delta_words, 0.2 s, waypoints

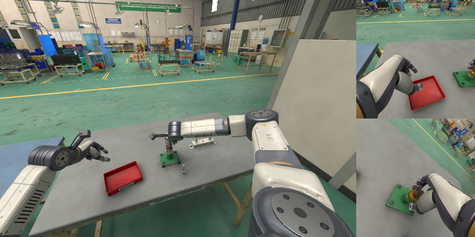R -49 551 579, -1 100 -1, -22 1 97, 41, tips 15 19 124, 24 75 125, 6 75 125, -10 40 66, -22 39 59. L -319 456 438, 48 82 30, 52 0 -85, 21, tips 15 -22 124, 15 -72 126, 6 -43 74, -10 -40 67, -21 -39 60. Base. Camera 644, 0 52 86, 100 0 0

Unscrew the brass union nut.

R left 1 away 1 cw 31t500499500m500500500r500500500l500500500 L down 1 open 1t500500500i500500500m500500500r500500500l500500500
